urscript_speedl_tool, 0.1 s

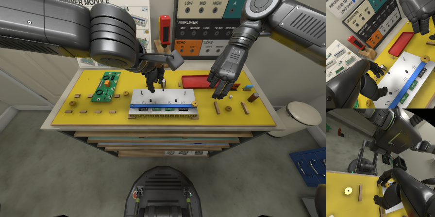R 200 293 262, 0 100 0, -51 0 -86, 34, tips 15 23 124, 24 71 125, 7 72 125, -10 41 67, -21 39 60. L -28 286 284, 1 100 0, -34 0 -94, 34, tips 15 -22 124, 24 -71 125, 6 -71 126, -10 -40 66, -21 -39 60. Base. Head 0 45. Camera 410, 0 84 54, 100 0 0

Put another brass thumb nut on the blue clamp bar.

speedl(in_tool([0.000, 0.000, 0.000, 0.00, 0.00, 0.00]), a=5) # right
rq_move(165) # right
set_thumb([0.000, 0.000, 0.000]) # right
set_index([0.000, 0.000, 0.000]) # right
set_middle([0.000, 0.000, 0.000]) # right
set_ring([0.000, 0.000, 0.000]) # right
set_little([0.000, 0.000, 0.000]) # right
speedl(in_tool([-0.229, -0.010, 0.001, 0.00, 0.00, -0.51]), a=5) # left
rq_move(165) # left
set_thumb([0.000, 0.000, 0.000]) # left
set_index([0.000, 0.000, 0.000]) # left
set_middle([0.000, 0.000, 0.000]) # left
set_ring([0.000, 0.000, 0.000]) # left
set_little([0.000, 0.000, 0.000]) # left
set_base([0.000, 0.000, 0.00])
set_head([0.00, 0.00])
